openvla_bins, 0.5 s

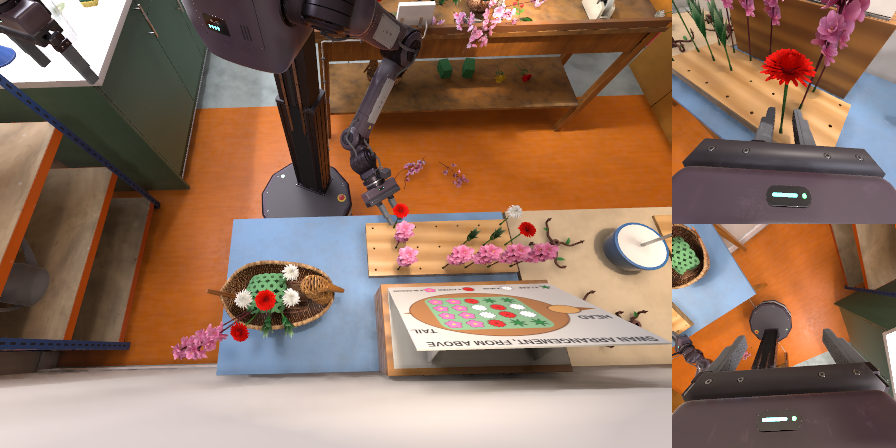R -522 -302 592, 1 38 93, -92 -36 16, 110. L 188 -16 979, 50 86 9, -84 50 -22, 24. Base. Camera 960, -2 -38 -92

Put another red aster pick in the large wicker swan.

128 128 128 128 128 128 255 131 132 129 127 128 128 1 128 128 128
